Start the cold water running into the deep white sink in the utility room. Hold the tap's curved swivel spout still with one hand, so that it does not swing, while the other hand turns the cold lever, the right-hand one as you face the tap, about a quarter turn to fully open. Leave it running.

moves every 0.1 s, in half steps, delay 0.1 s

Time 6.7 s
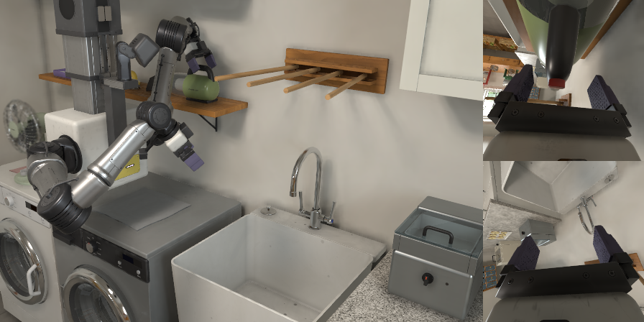C520 R468618578554578533464485592094e392633523 L464583750545584469560497580094e440543682

hold
L501500498 B499500500
L505500497 B497500500
L509500494 B495500500
L512500491 B492500500
L518500488 B489500500
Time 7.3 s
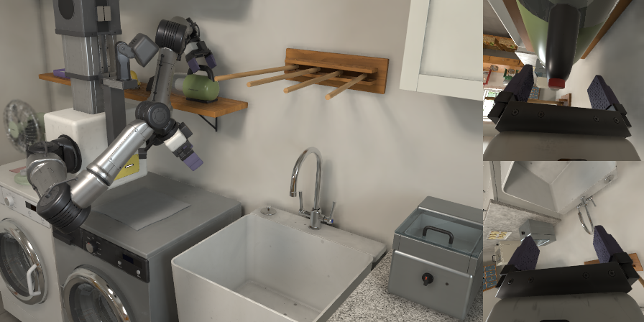C520 R467618579554578533464485592094e391633524 L464583750545584469560497580094e439544682

L519500485 B487500500
L521500483 B486500500
L522500482 B486500500
L523500484 B486500500
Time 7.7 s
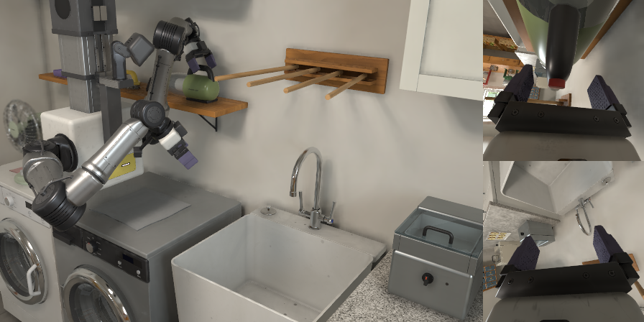C520 R462618582554578533464485592094e386633528 L464583750545584469560497580094e437545683

L523500484 B486500500
L521500485 B486500500
L517500486 B487500500
L516500488 B490500500
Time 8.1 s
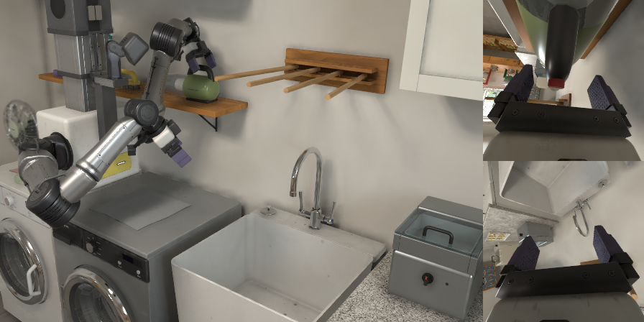C520 R457618586554578533464485592094e381633531 L464583750544584469560498580094e434547683

L512500491 B492500500
L508500492 B495500500
B497500500
hold
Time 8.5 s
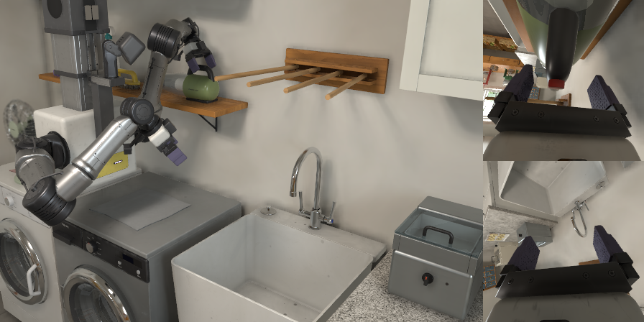C520 R455618588554578533464485592094e379633533 L464583750544584469560498580094e433547683

L502498500
hold
hold
hold
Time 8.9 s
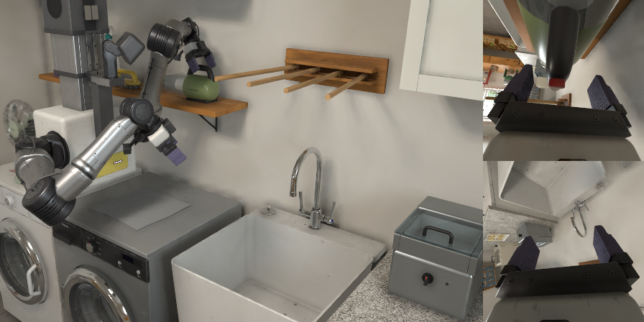C520 R455618588554578533464485592094e379633533 L464583750545584469560497580094e433547683

R501504498496498499500 L491494506506496501500
R502510493489496498500 L480486513513490503500
R502516489482494500500 L467476518522486505500
R503518487477492499500 L458470520529482508500
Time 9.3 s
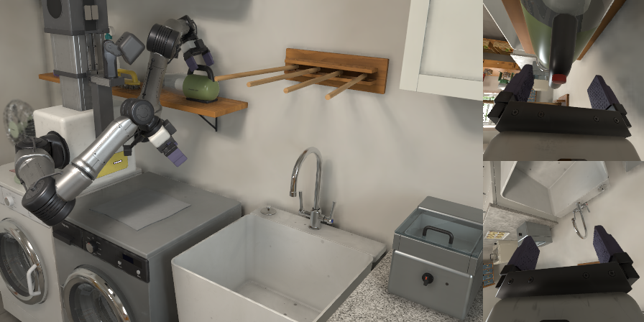C520 R455620587553580529461493592094e379632533 L460580752545587480555491583094e432548681

R503520487475490500500 L451468520529480509500
R503520487475490500500 L447468519529478509500
R505520485475490498500 L442472516529478509500
R505520485475490498500 L437474511527478510500e515518470
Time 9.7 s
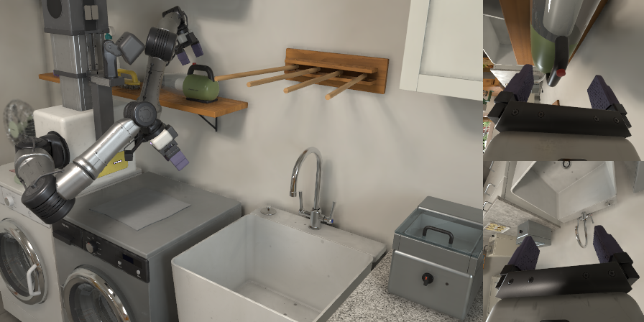C520 R456624584552583517454510588094e379631533 L448573756540592507543475587094e431550674

R503520485477490499500 L433480506526476512500e535524473
R505518485477490499500 L430484500524474515500e528524471
R504520483475488500500 L429492495521474518500e526524473
R502520483475488500500 L426496491519474520500e543528481
